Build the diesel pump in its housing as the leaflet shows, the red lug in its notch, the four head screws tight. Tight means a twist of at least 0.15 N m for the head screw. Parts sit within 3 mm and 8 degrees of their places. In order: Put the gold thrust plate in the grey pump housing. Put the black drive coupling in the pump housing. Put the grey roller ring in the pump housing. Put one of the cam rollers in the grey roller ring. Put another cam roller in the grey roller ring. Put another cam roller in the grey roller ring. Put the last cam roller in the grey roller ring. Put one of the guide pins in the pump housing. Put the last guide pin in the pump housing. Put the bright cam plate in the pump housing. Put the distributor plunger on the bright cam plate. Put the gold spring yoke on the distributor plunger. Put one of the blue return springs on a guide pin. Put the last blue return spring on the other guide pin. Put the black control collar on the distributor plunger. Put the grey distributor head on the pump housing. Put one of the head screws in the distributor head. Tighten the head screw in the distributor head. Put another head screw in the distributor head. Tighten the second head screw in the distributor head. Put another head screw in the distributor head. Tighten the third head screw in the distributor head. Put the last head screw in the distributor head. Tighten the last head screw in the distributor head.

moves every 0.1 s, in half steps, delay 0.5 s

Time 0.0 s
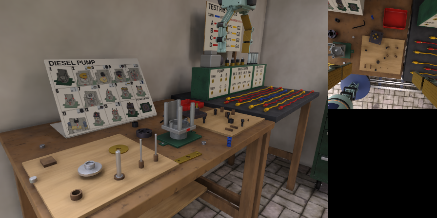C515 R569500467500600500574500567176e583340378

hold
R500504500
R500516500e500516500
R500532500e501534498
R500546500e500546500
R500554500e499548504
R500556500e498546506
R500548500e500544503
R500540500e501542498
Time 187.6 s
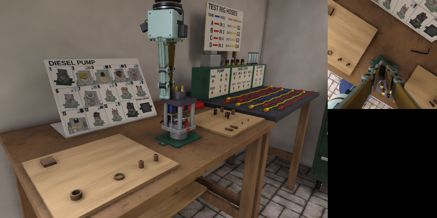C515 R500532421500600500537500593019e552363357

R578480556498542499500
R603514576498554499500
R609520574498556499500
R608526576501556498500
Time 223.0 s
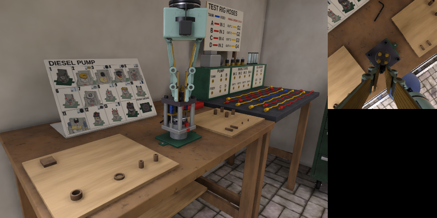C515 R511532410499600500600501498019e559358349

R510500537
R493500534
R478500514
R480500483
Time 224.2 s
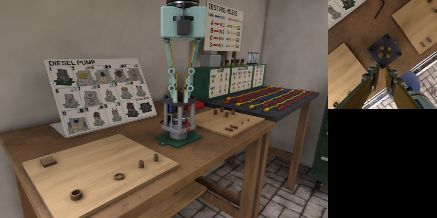C515 R511532405500600501600500498019e559357346

R492500463
R509500467
R524500488
R523500516
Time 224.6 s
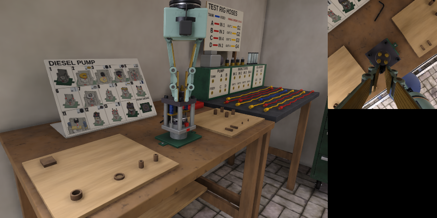C515 R511532410499600499600501498019e559358349

R510500537
R493500534
R478500514
R479500485
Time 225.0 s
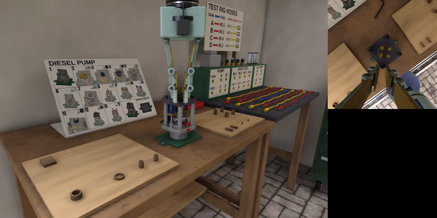C515 R511532405501600501600499498019e559357346

R494500464
R511500464
R523500485
R522500518
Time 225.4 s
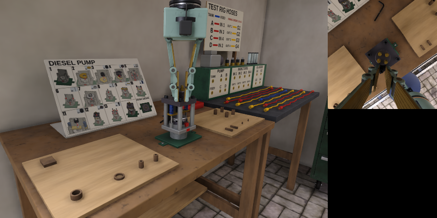C515 R511532410499600499600501498019e559358349

R509500536
R493500534
R478500516
R479502485
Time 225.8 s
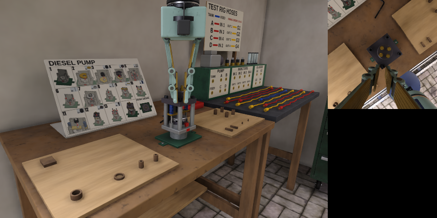C515 R510532406500600501600500498019e559357346

R492500463
R510500463
R526500481
R523500516
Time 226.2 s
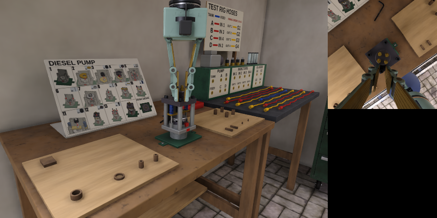C515 R511532410499600499600501498019e559358349

R508500537
R493500534
R479500512
R479502485
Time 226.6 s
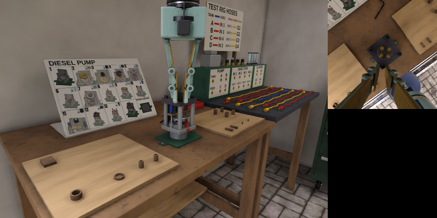C515 R511532405500600502600500498019e559357346

R492500463
R509500467
R525500486
R523500516
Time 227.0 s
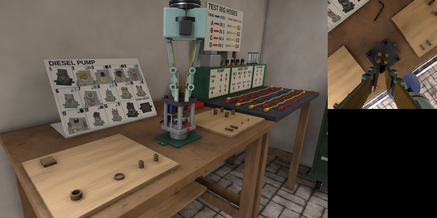C515 R511532410499600499600501498019e559358349

R509500536
R493500534
R478500514
R478500482
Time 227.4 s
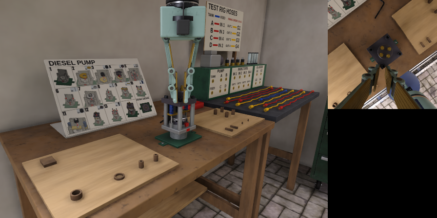C515 R511532405501600501600499498019e559357346

R492500463
R511500468
R524500488
R523500516
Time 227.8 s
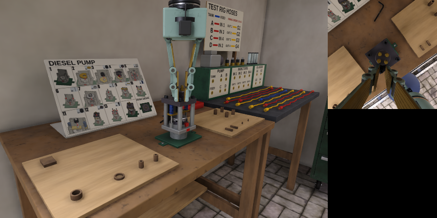C515 R511532410500600500600500498019e559358349

R511500535497498500500
R502502528498484499500
R493504507500468497500
R492506497502454497500
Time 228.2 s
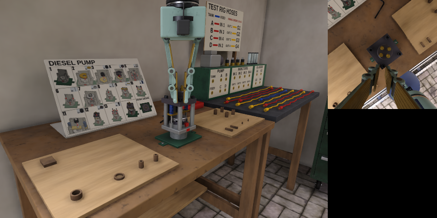C515 R511532405501600501600499498019e559357346

R496506499501450498500
R497504500500466500490
R500504500
hold
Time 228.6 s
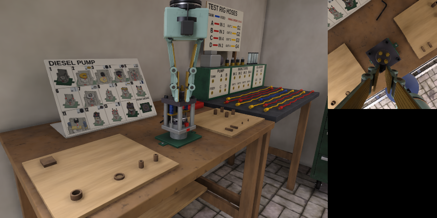C515 R511532409499600499600501506019e560358349

hold
hold
R501504498500500500496
hold
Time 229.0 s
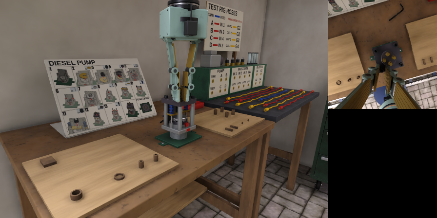C515 R511532409500600500594500534014e559358349

hold
R501504498498516499500
R501504498498532499500
R501504498500540500500
R501504498500540500500
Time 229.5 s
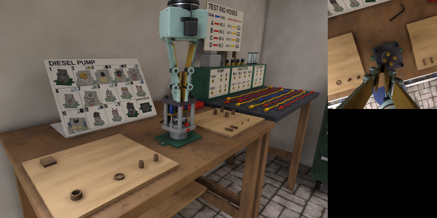C515 R511532409500600500594500534012e559358349

R501504498500540500500
R501504498498540499500
R501504498498540499500
R501504498498540499500
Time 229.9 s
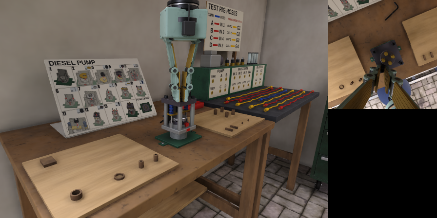C515 R511532409500600500598500519012e559358349

R501504498500540500500
R501504498500538500500
R501504498500526500500
hold
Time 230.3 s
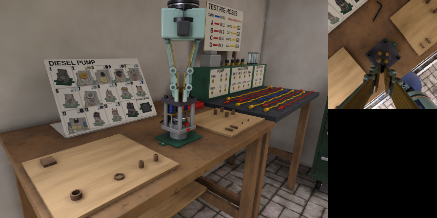C515 R511532409500600500600500490012e559358348

hold
R500500500500500500500
hold
hold
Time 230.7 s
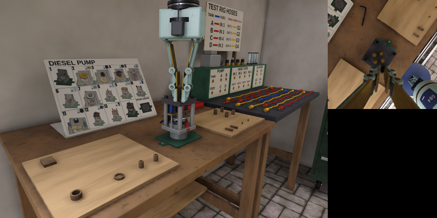C515 R511532409500600501593500464012e559358348

hold
R500500500500500500515
R500500500500500500507
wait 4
R500502500500498500500
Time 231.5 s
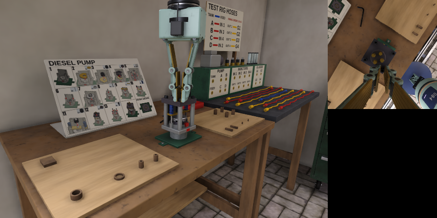C515 R511532409500600501593500462012e559358348

R499502502498484499500
R500500503498464499500
R502500504500452500500
R502498504500452500500
R500498503500468500500
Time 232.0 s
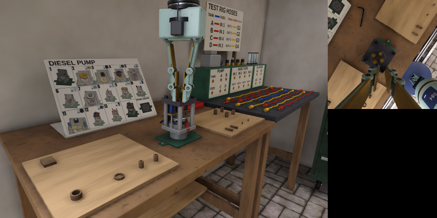C515 R511532409500600501593500462019e559358348

hold
hold
hold
R492500501
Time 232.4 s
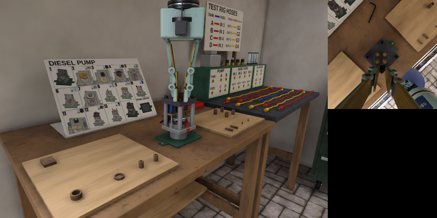C515 R511532410500600500599500488019e559358349

R483502500
R486502482
R493502465
R509500467
R523500485
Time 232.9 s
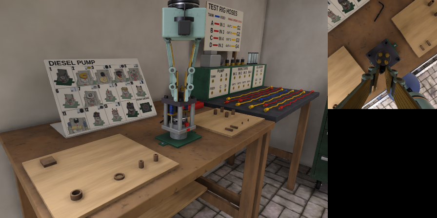C515 R511532410500600500600500498019e559358349

R524500518
R509500539
R491500536
R476500512
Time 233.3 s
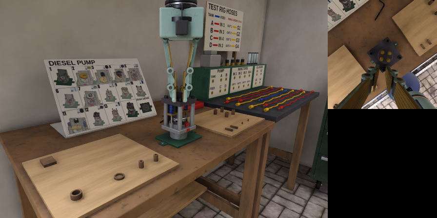C515 R510532407501600501600499498020e558358347

R478500482
R494502464
R509500467
R524500488
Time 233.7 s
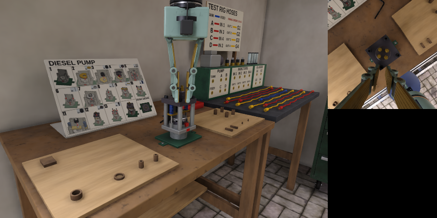C515 R512532408499600500600501498021e560357348

R522500518
R510500537497498500500
R500504527498486499500
R493506507501470496500
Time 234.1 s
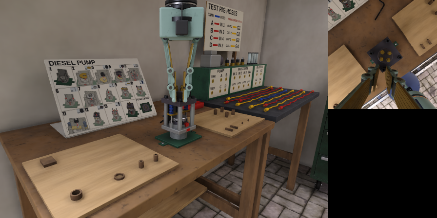C515 R510532407501600500600499498020e558358347

R494506495502454497500
R496506499501448498500
R498504499500466500490
R498504499500486500500
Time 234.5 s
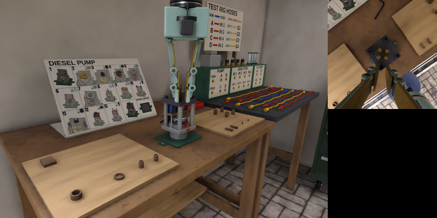C515 R512532408498600500600502499020e560357348

hold
hold
hold
R501504498500500500496
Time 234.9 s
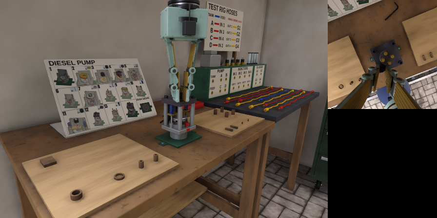C515 R511532409500600500596500528019e559358349

hold
hold
R501504498497518500500
R501504498497534500500
R501504498498540499500
